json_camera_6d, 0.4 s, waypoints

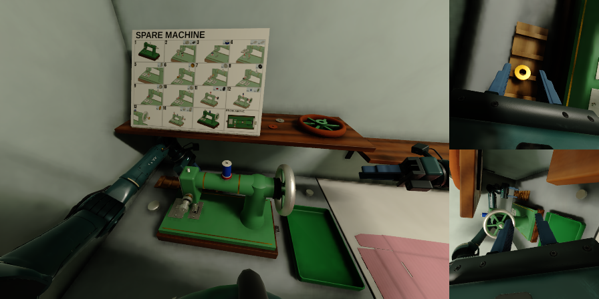R 425 70 451, -85 7 52, 49 47 74, 39. L -117 127 678, 52 74 42, -14 57 -81, 46. Base. Head 8 35. Camera 1347, 0 -82 -57
{"right": {"position": [0.425, 0.070, 0.451], "rotation": [0.193, -0.882, 0.431, 0.489, 0.467, 0.737], "gripper": 0.039}, "left": {"position": [-0.117, 0.127, 0.678], "rotation": [0.840, -0.364, -0.403, -0.144, 0.566, -0.811], "gripper": 0.046}, "base": [0.000, 0.000, 0.000], "head": [0.141, 0.610]}

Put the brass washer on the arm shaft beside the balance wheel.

{"right": {"position": [0.426, 0.070, 0.451], "rotation": [0.194, -0.882, 0.430, 0.487, 0.467, 0.738], "gripper": 0.039}, "left": {"position": [-0.111, 0.148, 0.692], "rotation": [0.836, -0.374, -0.401, -0.136, 0.568, -0.812], "gripper": 0.046}, "base": [0.000, 0.000, 0.000], "head": [0.143, 0.610]}
